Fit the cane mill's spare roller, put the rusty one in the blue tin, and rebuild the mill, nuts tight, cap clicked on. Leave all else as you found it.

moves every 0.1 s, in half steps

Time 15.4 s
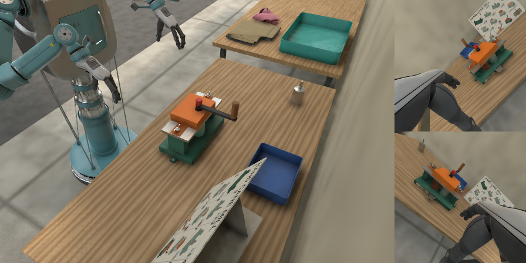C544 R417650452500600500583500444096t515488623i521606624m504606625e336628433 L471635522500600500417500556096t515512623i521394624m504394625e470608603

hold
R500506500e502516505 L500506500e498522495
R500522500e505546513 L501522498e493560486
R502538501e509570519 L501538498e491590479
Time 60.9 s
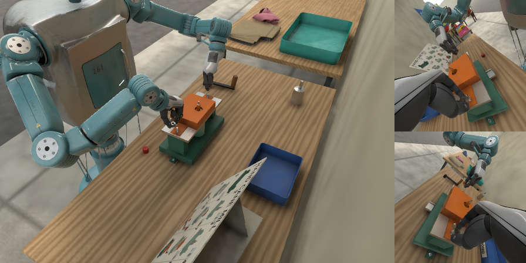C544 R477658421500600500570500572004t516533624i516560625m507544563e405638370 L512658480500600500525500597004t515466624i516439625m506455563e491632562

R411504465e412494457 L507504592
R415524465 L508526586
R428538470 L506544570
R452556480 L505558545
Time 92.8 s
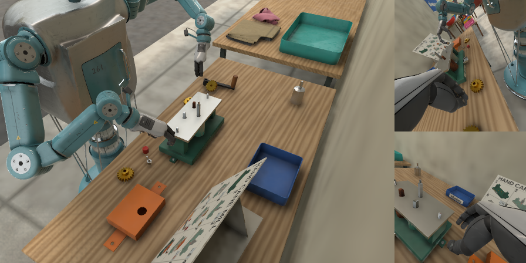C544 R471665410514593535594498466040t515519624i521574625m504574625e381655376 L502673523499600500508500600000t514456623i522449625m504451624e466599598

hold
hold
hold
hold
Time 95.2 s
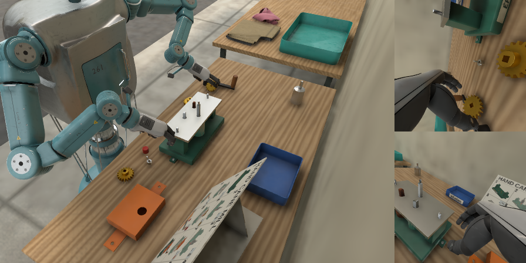C544 R471665410514593535594498466040t515519624i521574625m504574625e381655376 L514686524536579550415504553076t515499625i521407626m504408626e485616581

L510514498509472484500
L504510500505482489500
L502502501502494494500
L500500500
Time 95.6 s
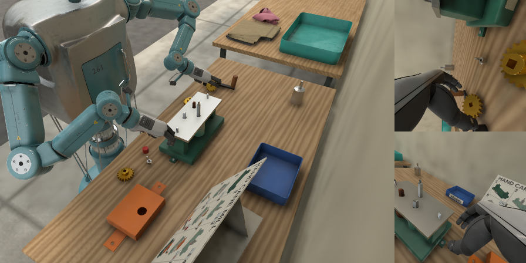C544 R471665410514593535594498466040t515519624i521574625m504574625e381655376 L515687524535575556411509544076t515499625i521407626m504408626e489622573

hold
L502502501
L507512509
L510522517
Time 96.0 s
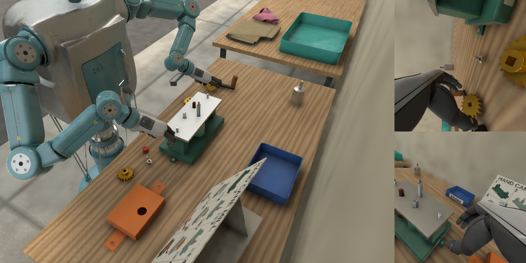C544 R471665410514593535594498466040t515519624i521574625m504574625e381655376 L515689525535575556411509544076t515499625i521407626m504408626e489622574

L509524519
L508520516
L508516512
L505512509
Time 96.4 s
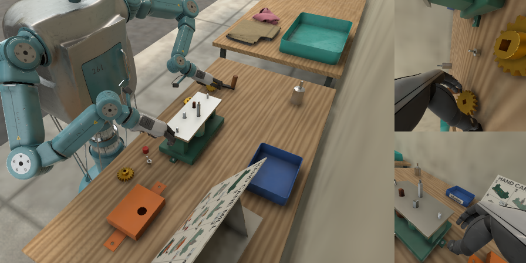C544 R471665410514593535594498466040t515519624i521574625m504574625e381655376 L517692528535575556411509544076t515499625i521407626m504408626e487622576

L505512509
L505510509
hold
hold
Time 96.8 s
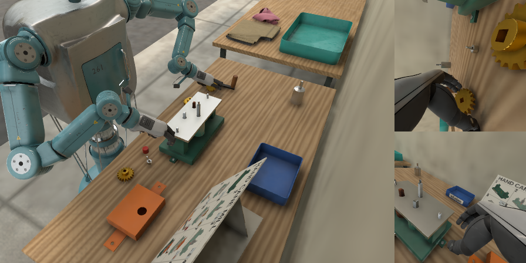C544 R471665410514593535594498466040t515519624i521574625m504574625e381655376 L518694530535575556411509544076t515499625i521407626m504408626e487622576

L500500500
hold
Lt500499500i500502500m500502500
Lt500496500i500504500m500504500
Lm500505500
Lt500496500i500504500m500505500
Lt500497500i500504500m500505500
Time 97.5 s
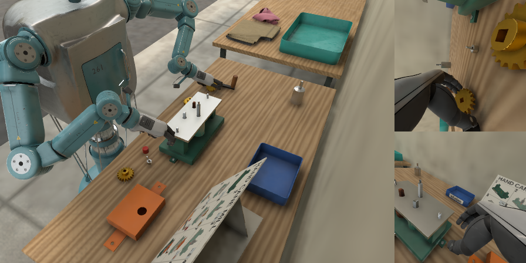C544 R471665410514593535594498466040t515519624i521574625m504574625e381655376 L518694530535575556411509544067t515495625i521412626m504414626e487622576

Lt500497500i500504500m500505500
Lt500497500i500504500m500505500
Lt500497500i500504500m500506500
Lt500496500i500504500m500506500
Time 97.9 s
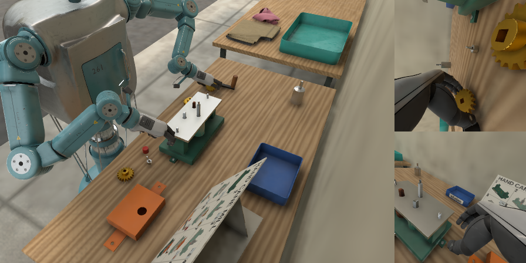C544 R471665410514593535594498466040t515519624i521574625m504574625e381655376 L518694530535575556411509544057t515492625i521417626m504420626e487622576

Lt500496500i500505500m500506500
Lt500501500i500505500m500501499
Li500501500
Lt500491499i500504499m500504498
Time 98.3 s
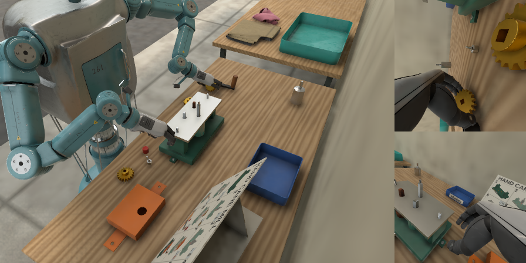C544 R471665410514593535594498466040t515519624i521574625m504574625e381655376 L518694530535575556411509544056t515492625i521420626m504422625e487622576

Lt501481498i500509499m500507499
Lt501474496i500514497m500509498
Lt501476497i500515498m501509498
Lt502476496i500517497m501511498
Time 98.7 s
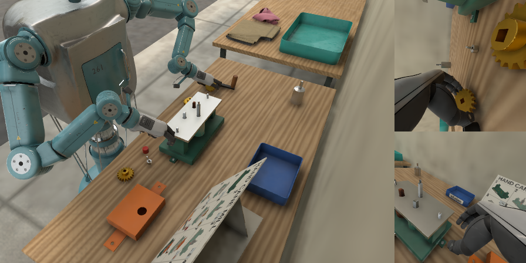C544 R471665410514593535594498466040t515519624i521574625m504574625e381655376 L518694530535575556411509544050t515488624i521421625m504424625e487622576

hold
hold
R499482497509498489500i500501500 L499496497
R497462497521494476500t500504500i500498500m500499500 L497492497
R495456496525492471500t500501500i500499500 L496484494
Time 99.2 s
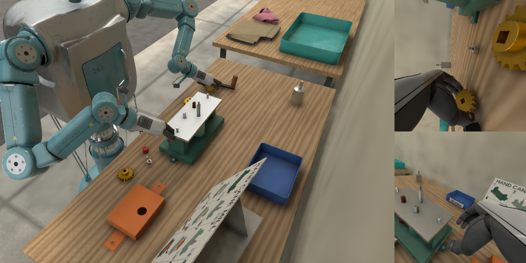C544 R471661410521588542594493467040t515520624i521574625m504574625e377655375 L518694529535575556411509544049t516488624i522422625m504425626e487622576

R495458496523492471500t500505500i500497500m500498500 L497478492
R497458497523494471500t500499500i500501500m501500500 L498474490
R497458497525494471500i500501500m500501500 L499466487
R500460500525492471500 L502452475497500501500
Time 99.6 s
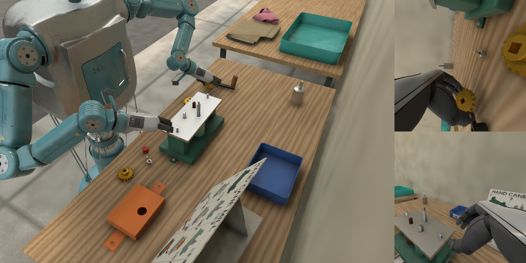C544 R470651410536573558593478470037t515521624i521574625m504574625e367655375 L517688527535575556411509544049t516488624i522422625m504425626e487621576

R503462503523492471500 L508442466494502504500
R505464504523492471500 L512440460482508506500
R508466508525492471500 L515442459472512510500
R511468511525494471500 L518442458467514512500
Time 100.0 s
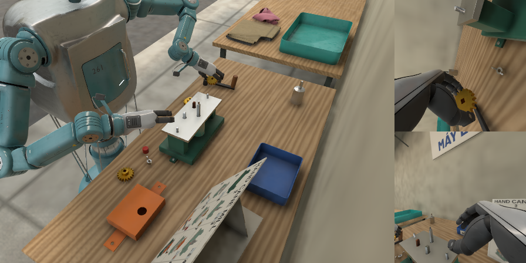C544 R472642412546553572588463470039t515520624i521574625m504574625e363656377 L519676519534583545413510547049t516488624i522422625m504425626e487615579

R512470512524494473500 L520442458467514512500
R515472515522492472500 L520444458467514512500
R518474518523492471500 L518444456467514512500
R521474522525494471500 L518444456465514511500
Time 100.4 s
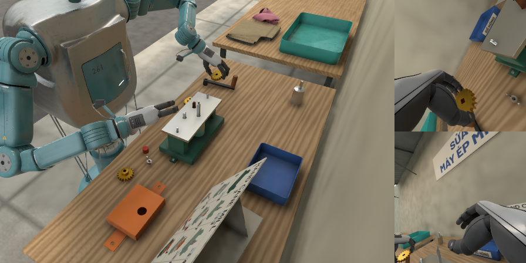C544 R475636415550532580582452468039t515520624i521574625m504574625e365661383 L523666510530593523416514553049t516488624i522422625m504425626e484608584

R522474524525494471500 L520444458465514511500
R524476525523492471500 L517448459465514511500
R522478524522492472500 L511450457465514511500
R515486517514496482500 L506452455467514512500
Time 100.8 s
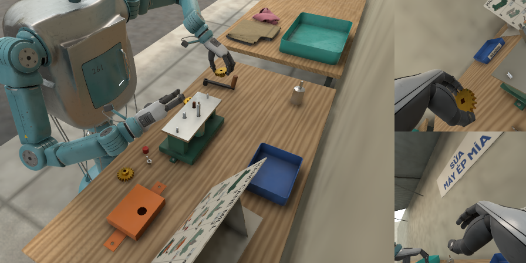C544 R480629421549503587571441462039t515520624i521574625m504574625e375670399 L526653498521597492421522557049t516488624i522422625m504425626e481604587

L501456455467514512500
R500500500 L495462455465514511500
L492468458465514511500
L486474460466514514500
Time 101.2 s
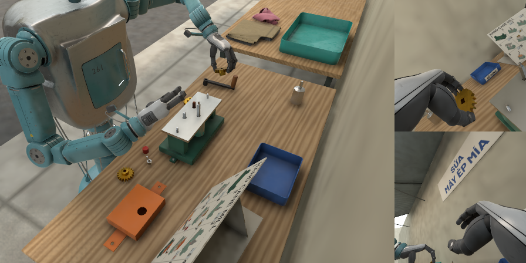C544 R481628421549500587569440461039t515520624i521574625m504574625e377671401 L525645487510593466425529559049t516488624i522422625m504425626e481603588

L483478458466514514500e503494497
L477480456467512512500
L473482456465512511500
L468486456467514512500
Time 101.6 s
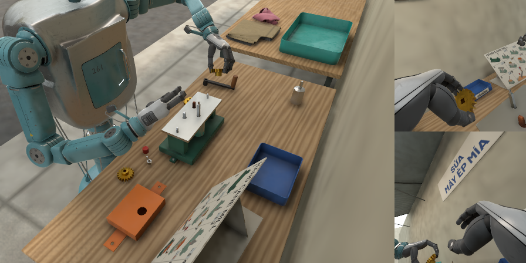C544 R481628421549500587570440461039t515520624i521574625m504574625e377671401 L520640477496582443427537558049t516488624i522422625m504425626e482603587

L467486454467514512500
L467488454465514511500
L465490453465514511500
L465488453467514512500
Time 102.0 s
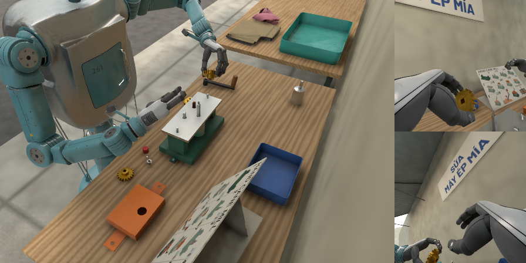C544 R481628422549500587570440461039t515520624i521574625m504574625e377671401 L512637466483564425430545555049t516488624i522422625m504425626e484609584

L465488453467514512500
L465490453467514512500
L465490453467514512500
L468488452466514514500
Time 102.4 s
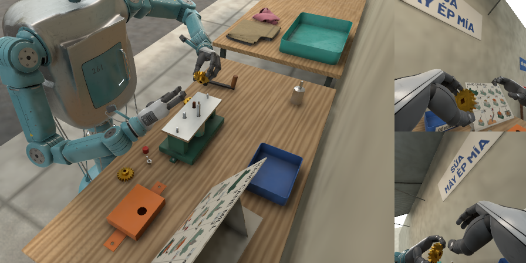C544 R481628422549500587570440461039t515520624i521574625m504574625e377671401 L504634455469542415431552551049t516488624i522422625m504425626e485624577

L468488452466514514500
L466490451465512511500
L464490450465512511500
L465490449467514512500
